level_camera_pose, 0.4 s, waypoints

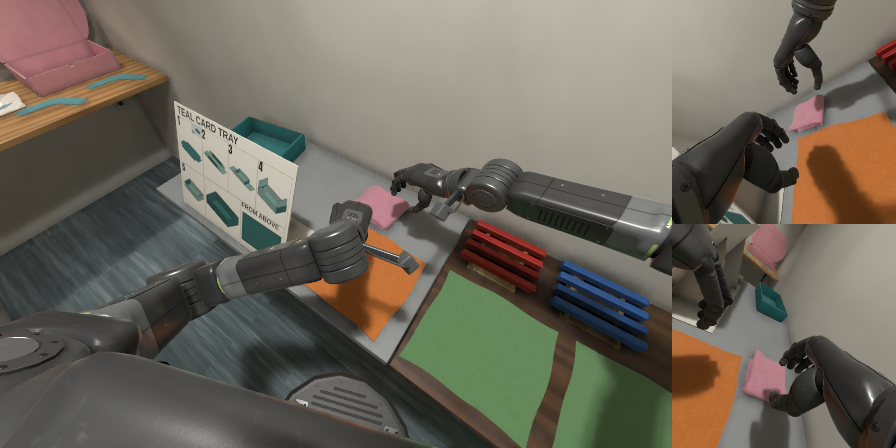R 167 491 451, -16 96 22, -59 -27 76, 45, tips 15 19 124, 21 77 126, 4 80 125, -13 80 122, -27 82 109. L 43 489 343, -2 97 25, -27 24 -93, 40, tips 15 -19 124, 21 -74 125, 4 -74 125, -13 -75 122, -28 -77 109. Base. Head 14 52. Camera 1442, 0 79 61, 100 0 0
R542623363484596522441473576045t500500500i500500500m500500500r500500500l500500500 L511622336498597525473524407040t500500500i500500500m500500500r500500500l500500500 B500500500 E500500

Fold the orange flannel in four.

R545622357487597520446476581047t499496500i500501500m500498500r500499500l500499500 L511622336498597525473524407039i500501500r500501500
